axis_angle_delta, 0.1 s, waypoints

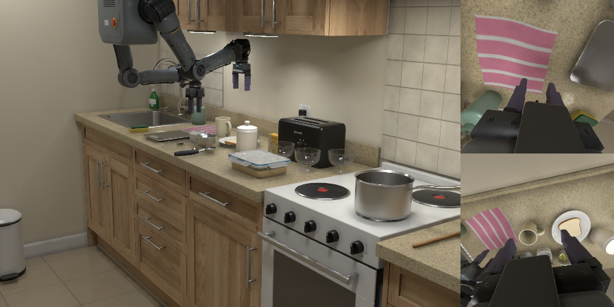R 572 -78 1165, 0 0 -100, 0 -100 0, 94. L 440 170 1023, 0 1 -100, -99 -17 0, 42. Base. Camera -1093 -2532 1519, 53 82 -23, 84 -54 0

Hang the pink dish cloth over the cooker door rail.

right position: 0.0 0.0 0.0
left position: 0.0 -0.5 -0.1; rotation: -0.55 -0.15 -0.82 0.6
